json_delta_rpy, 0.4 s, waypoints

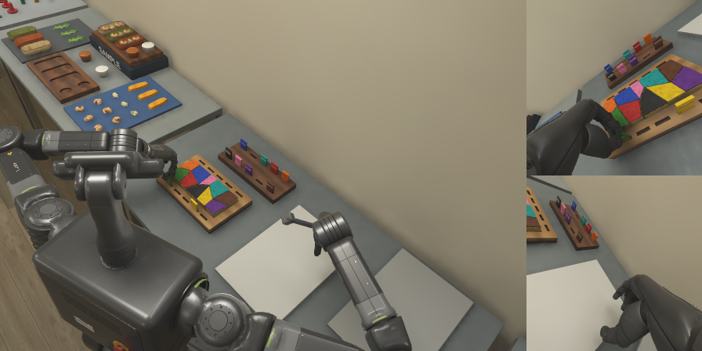R 391 -297 113, 0 1 -100, 98 18 0, 34, tips 15 13 124, 15 81 126, 6 43 74, -10 40 66, -22 39 60. L 411 223 69, 2 -2 -100, -97 23 -2, 2, tips 15 -37 125, 24 -52 126, 6 -55 125, -10 -43 56, -22 -42 51. Base. Camera -225 -393 986, 63 28 -73, 47 -88 6

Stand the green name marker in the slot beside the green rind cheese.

{"right": {"position": {"x": -0.1, "y": 0.0, "z": 0.1}, "grip": 0.36, "thumb": {"thumb_x": 0.1, "thumb_y": -0.1, "thumb_z": 0.0}, "index": {"index_x": 0.0, "index_y": 0.2, "index_z": 0.0}, "middle": {"middle_x": 0.0, "middle_y": 0.0, "middle_z": 0.1}, "ring": {"ring_x": -0.1, "ring_y": 0.0, "ring_z": -0.1}, "little": {"little_x": 0.3, "little_y": 0.0, "little_z": 0.1}}, "left": {"position": {"x": -0.5, "y": 0.6, "z": -4.6}, "grip": 0.00, "thumb": {"thumb_x": 2.4, "thumb_y": -10.1, "thumb_z": -3.1}, "index": {"index_x": -2.1, "index_y": 7.4, "index_z": -3.1}, "middle": {"middle_x": -0.5, "middle_y": 4.5, "middle_z": -2.2}, "ring": {"ring_x": 0.2, "ring_y": 0.5, "ring_z": 0.1}, "little": {"little_x": 0.7, "little_y": 0.9, "little_z": 0.8}}, "base": {"forward": -0.1, "left": -0.2, "turn_left": 0.0}}
